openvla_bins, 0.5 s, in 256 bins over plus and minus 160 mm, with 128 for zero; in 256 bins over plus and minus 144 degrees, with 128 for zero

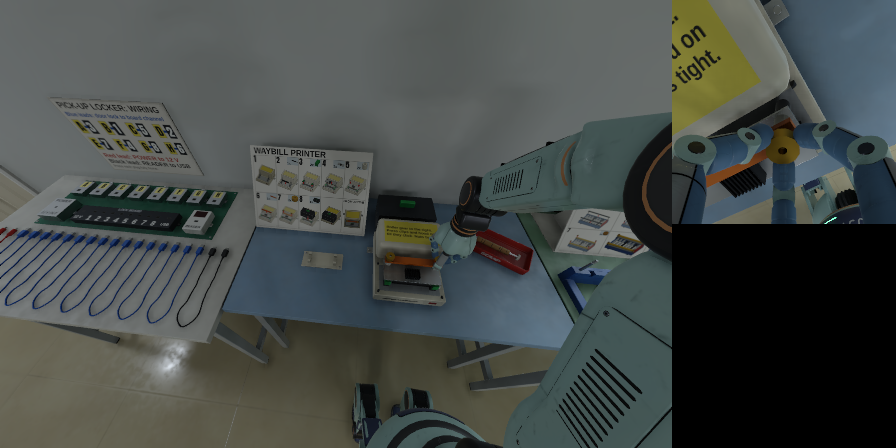R 298 102 641, 0 63 78, 39 72 -58, 19, tips 0 -18 147, 15 8 147, -15 9 146. Base. Camera 692, 0 -63 -78

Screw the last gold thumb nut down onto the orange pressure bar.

128 128 128 128 138 141 8 128 126 129 131 130 131 125 128 130 128 128 128
